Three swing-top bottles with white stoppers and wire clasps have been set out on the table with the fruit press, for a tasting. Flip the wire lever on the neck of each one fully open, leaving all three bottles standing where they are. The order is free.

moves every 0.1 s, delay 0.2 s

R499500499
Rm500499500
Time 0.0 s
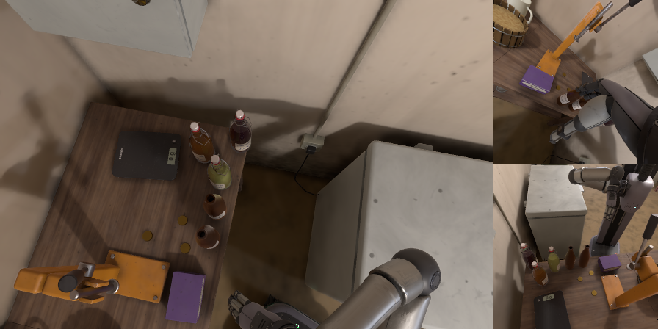C573 R504682221500600500415500553081t513490603i518589604m503590605r489590602e586665243

Ri498500500m500484499r500491501
Ri496500500m500463488r500464495
R500499499i496500500m501453468r502447473
Ri497500500m502465463r502457456
Rr502481464
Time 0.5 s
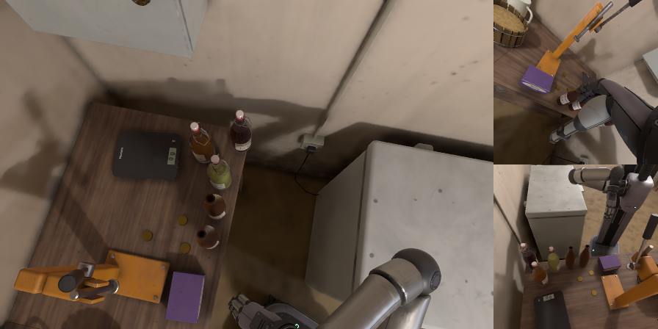C573 R504682221500600500415500553073t513490603i515589604m503561599r489565601e586665243

Rr501496481
Rm500499494
Ri501501500m500500496r500500495
Ri506511496
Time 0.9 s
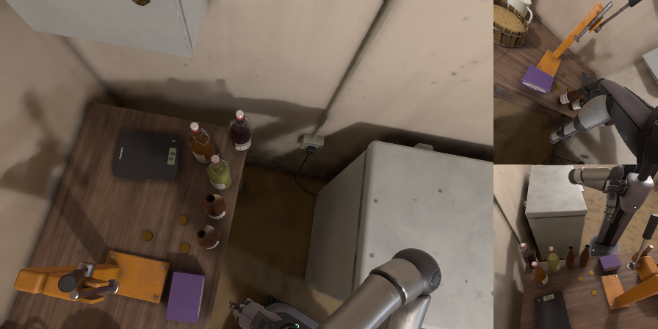C573 R504682221500600500415500553061t513489603i513589604m505536566r492533559e586665243

hold
hold
hold
hold
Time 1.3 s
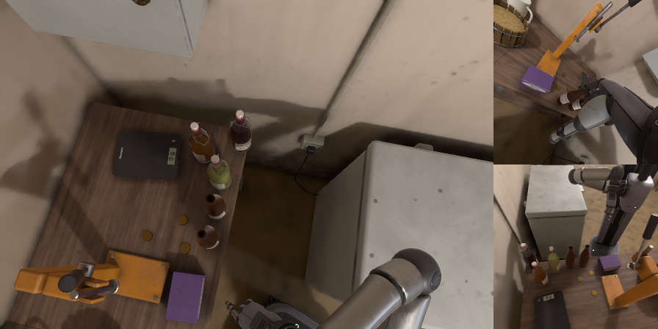C573 R504682221500600500415500553065t513489603i518596601m505536563r491534555e586665243

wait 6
R499499499
hold
hold
R497500502498505502500
R496501506495510504500
R493503514490520507500
R490504521485528510500
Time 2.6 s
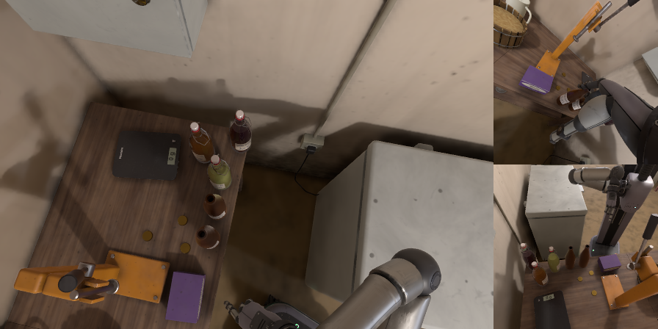C573 R504682221499600499417500555065t513489603i519597601m505536563r491534555e586665243

R488505528482536513500
R487505533480540515500
R487505535479542515500
R487504537478543515500
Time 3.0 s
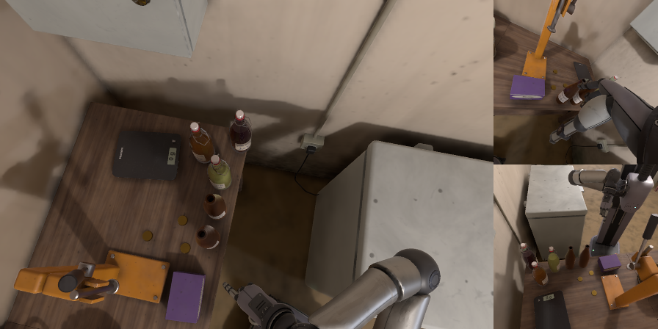C573 R500684228484598484439503579065t513489603i519597601m505536563r491534555e587667243

R488504538479543516500
R488504539480543517500
R489504540481542518500
R490504541481542519500
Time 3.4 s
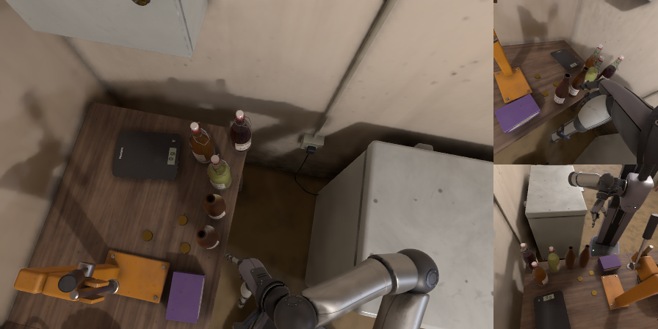C573 R495685241457587476482518597065t513489603i519597601m505536563r491534555e588670243

R491504543482543519500
R493504543482543519500
R494504544482543519500
R496505544482543519500
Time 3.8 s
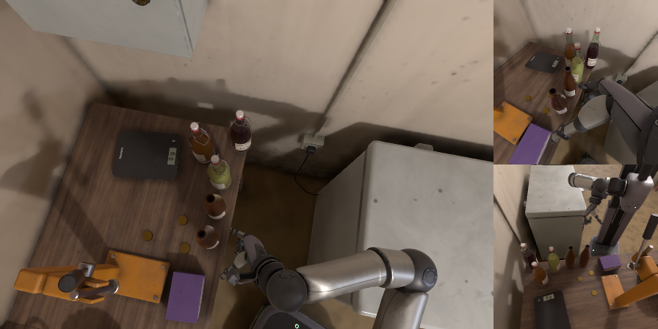C573 R491686256430570486523540589065t513489603i519597601m505536563r491534555e588671243

R497505544482543520500
R498506543483543521500
R500506543484543522500
R501507543485542522500
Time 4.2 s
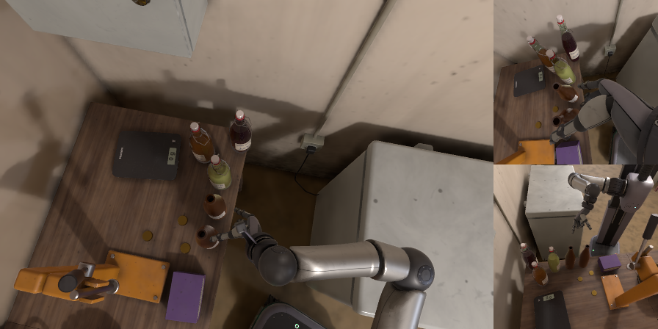C573 R489687272416552513549564559065t513489603i519597601m505536563r491534555e586670244

R503507543486542522500
R503507542486542522500
R505508539486541522500
R504508535487539521500
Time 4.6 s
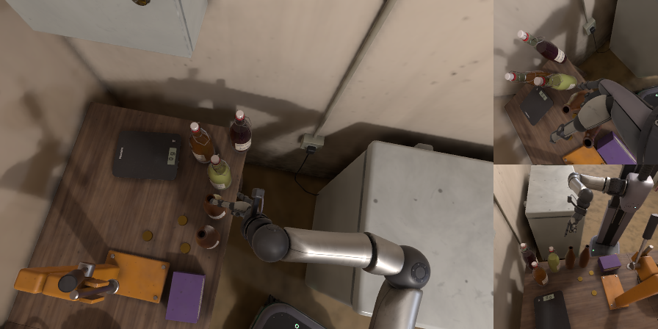C573 R490689288419535547549585521065t513489603i519597601m505536563r491534555e584669245

R504507527490531517500
R503505519492523512500
R502503511495514507500
R501501506497508504500
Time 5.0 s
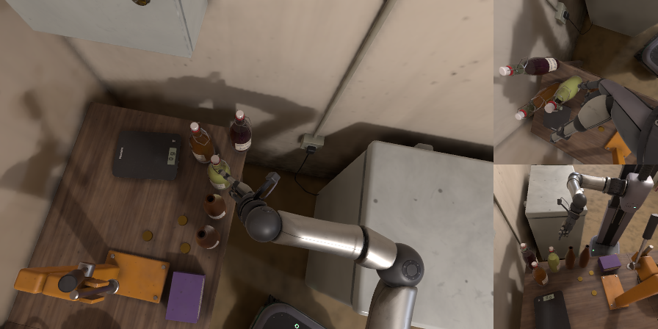C573 R492692300437527573531595491065t513489603i519597601m505536563r491534555e580667246

hold
hold
R500499499
hold
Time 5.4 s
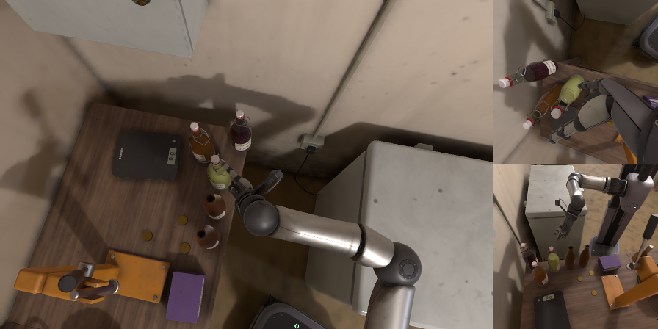C573 R493692303444527578525596485065t513489603i519597601m505536563r491534555e578666246

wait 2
R498505502500501500500
R496513505
R492523510500502500500
R489529514500502500500
R486530516
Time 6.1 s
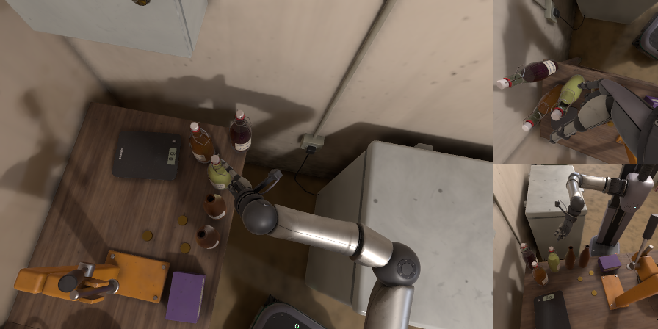C573 R492695304444527578525596484065t513489603i519597601m505536563r491534555e577666247

R485527516e479502505
R486521512501501500500
R489514508
R494508503
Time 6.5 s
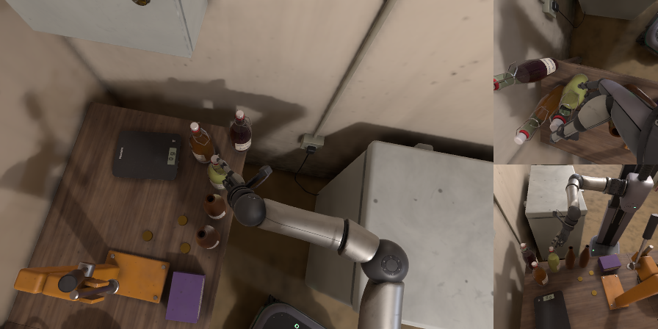C573 R488705310446527579524596484065t513489603i519597601m505536563r491534555e572666248

R497504500500500500500
hold
hold
hold
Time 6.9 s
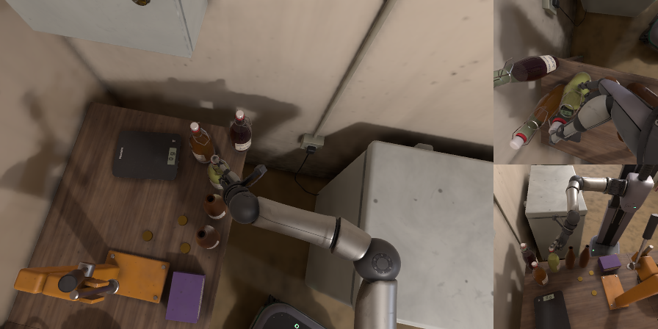C573 R486708311446527580524596484067t513488603i519597601m505536563r491534555e568667249

hold
R500501500i494490504
Ri494480505
hold
Ri499490501
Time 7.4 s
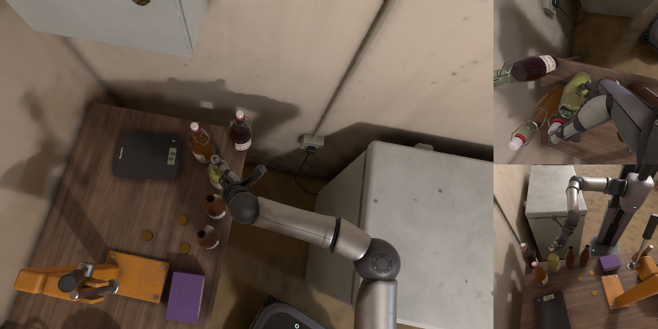C573 R486708311446527580524596484065t513486602i515592603m505536563r491534555e568667249

Rt499511503i500493501m500500499
Rt500529506i501478502m500500497r500500498
Rt500545503i502462498
Rt500549501i503457495m500500497r500500497
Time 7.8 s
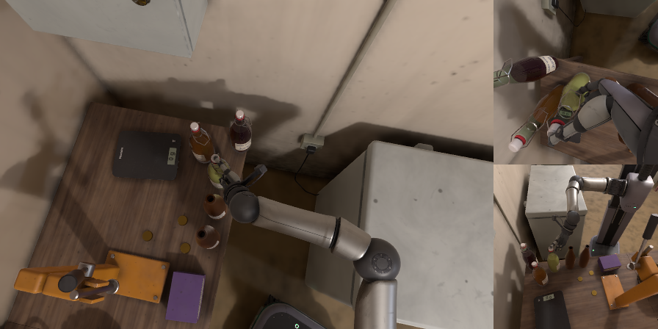C573 R486708311446527580524596484060t514486602i513582605m505536562r491534555e568667249

R499500499m500500497
R499500499r500500498
R499500499499500498500t499547501m500500497r500500498
R500500498499500497500r500500498
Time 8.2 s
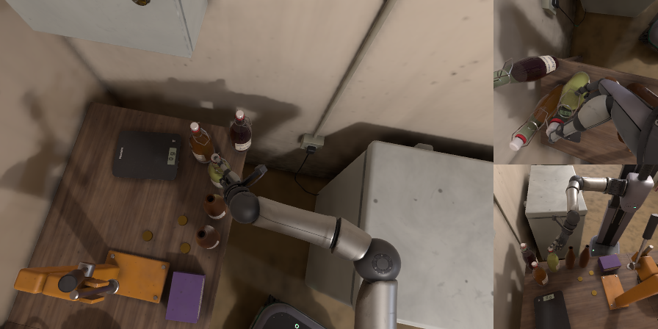C573 R486708311446527580524596484057t515489603i514580606m505537558r491534552e568667249

R500499498498500495500
R501499498497500495500t499548500m500500498r500501498
R501506499496500493500t496508498i498526501m500500506r500500505
R502509500496500493500t495506498i496541503m500500505
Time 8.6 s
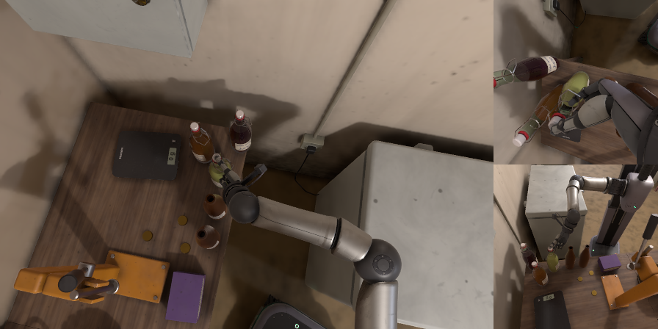C573 R486705311446528580526595484029t517499606i516544602m505537556r491534550e568666249

R501508500t494509497i496534501m500500505
Rt494514498i499510499m500500503
Rt493516498i500498500m500500502
Rt493516498
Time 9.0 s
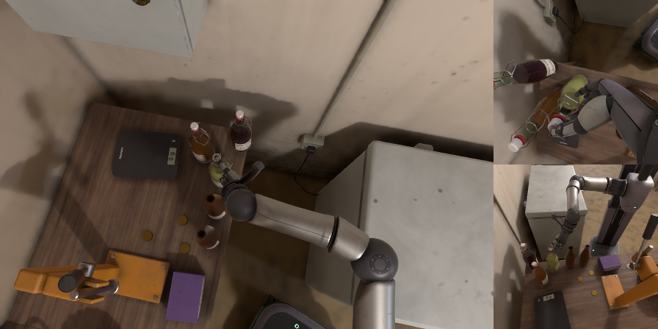C573 R487706311448533579531593481050t517495604i512579605m505536561r492534555e566665249

Rt493517498i500497500
Rt493518498
R501506500t492509502i500509500
R501502500t493506503i500511500
R501495500499500499500
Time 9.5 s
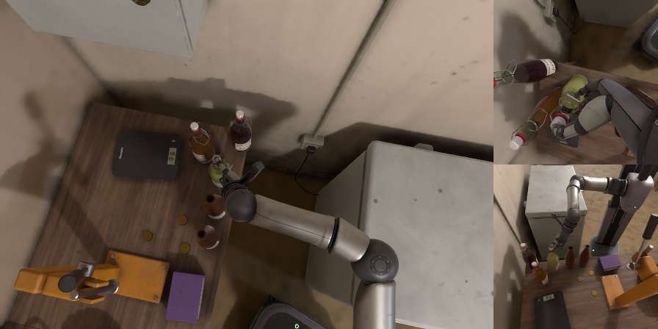C573 R486705311448533579531593481045t514498603i512575605m505536563r491534555e566665249

R501484499501500502500t494510502
R503476498503500505500
R505471498504500507500t498505500
R506471499503500506500t504494500
